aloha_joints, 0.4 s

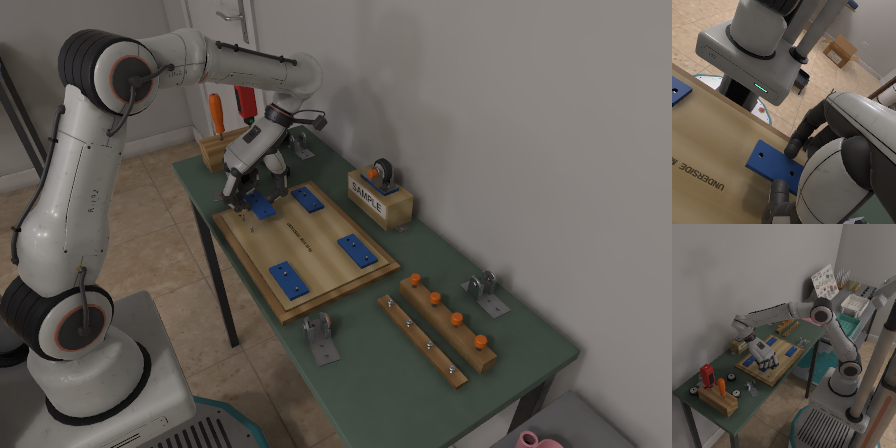R joints -23 27 88 -32 126 159, 462 199 47, -2 -5 -100, -100 2 2, 18, tips 25 40 155, 24 95 156, 9 64 89, -14 61 80, -31 59 73. Torso joints 356. Base. Camera 185 -621 665, 39 68 -62, 85 -52 -3
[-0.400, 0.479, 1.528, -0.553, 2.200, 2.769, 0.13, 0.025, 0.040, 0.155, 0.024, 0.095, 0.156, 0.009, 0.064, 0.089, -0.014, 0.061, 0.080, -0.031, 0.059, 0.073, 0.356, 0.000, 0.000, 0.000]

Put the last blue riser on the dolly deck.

[-0.395, 0.475, 1.538, -0.526, 2.176, 2.776, 0.02, 0.026, 0.053, 0.149, 0.025, 0.083, 0.152, 0.009, 0.064, 0.089, -0.015, 0.061, 0.080, -0.030, 0.059, 0.073, 0.356, 0.000, 0.000, 0.000]
